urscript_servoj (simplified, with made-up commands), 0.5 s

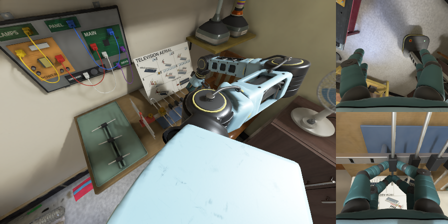R joints 87 133 -106 99 92 -58 -96, 174 -656 899, 21 -8 -97, 49 87 3, 9, tips 19 -11 129, 19 14 130, -19 5 131, -19 -4 131. L joints -67 77 94 122 100 -115 111, 303 440 1112, 0 0 -100, 0 -100 0, 112, tips 19 66 131, 19 -66 131, -19 -66 131, -19 66 131. Torso joints 723. Base. Head -66 52. Camera 80 -68 1416, 25 -56 -79, -91 -41 0
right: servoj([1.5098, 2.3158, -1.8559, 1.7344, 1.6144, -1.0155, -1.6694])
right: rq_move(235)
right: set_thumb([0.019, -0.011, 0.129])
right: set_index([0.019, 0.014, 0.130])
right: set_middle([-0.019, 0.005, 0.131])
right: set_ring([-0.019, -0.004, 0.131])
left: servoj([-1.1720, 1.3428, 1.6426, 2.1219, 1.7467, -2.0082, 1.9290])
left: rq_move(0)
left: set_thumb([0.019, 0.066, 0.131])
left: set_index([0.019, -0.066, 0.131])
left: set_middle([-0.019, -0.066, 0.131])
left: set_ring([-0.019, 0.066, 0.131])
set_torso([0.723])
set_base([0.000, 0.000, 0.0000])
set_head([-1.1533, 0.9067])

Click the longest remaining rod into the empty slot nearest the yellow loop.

right: servoj([1.5284, 2.3193, -1.8577, 1.7313, 1.6058, -1.0326, -1.6727])
right: rq_move(255)
right: set_thumb([0.019, 0.016, 0.112])
right: set_index([0.019, -0.025, 0.101])
right: set_middle([-0.019, -0.035, 0.094])
right: set_ring([-0.019, 0.036, 0.094])
left: servoj([-1.1709, 1.3464, 1.6445, 2.1240, 1.7495, -2.0106, 1.9353])
